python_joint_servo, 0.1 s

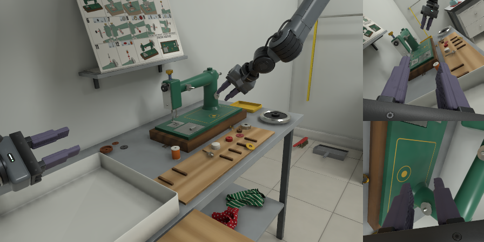R joints -44 44 -42 105 45 -8 99, 180 -292 173, 76 2 -65, 58 42 70, 30. L joints 2 51 -84 49 62 93 -156, 153 328 225, 1 -100 0, -72 -1 -69, 38. Torso joints 690. Base. Camera -373 507 449, 66 -66 -36, -73 -68 -7
right.servo_j([-0.762, 0.770, -0.741, 1.825, 0.777, -0.131, 1.734])
right.gripper.move(0.030)
left.servo_j([0.033, 0.892, -1.474, 0.864, 1.076, 1.629, -2.720])
left.gripper.move(0.038)
torso.move(0.690)
base.move(0.000, 0.000, 0.000)

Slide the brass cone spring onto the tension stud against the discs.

right.servo_j([-0.748, 0.817, -0.745, 1.858, 0.727, -0.247, 1.648])
